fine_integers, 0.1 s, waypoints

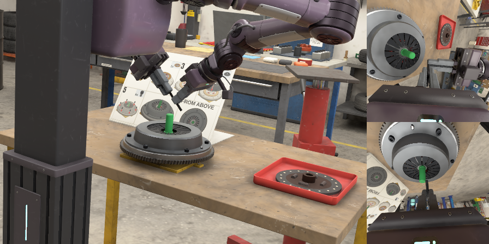R 362 -18 989, 0 70 -71, -100 0 0, 6. L 354 19 1010, 0 -71 -71, 0 -71 71, 6. Base. Camera -891 -815 1296, 83 51 -24, 54 -84 9
36162,-1774,98904,-17606,17636,7198,559,35381,1893,101023,23575,23,40,559,0,0,0

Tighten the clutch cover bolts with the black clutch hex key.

36161,-1815,98812,-17615,17678,7244,0,35313,1839,101118,23606,21,50,2,27,16,1
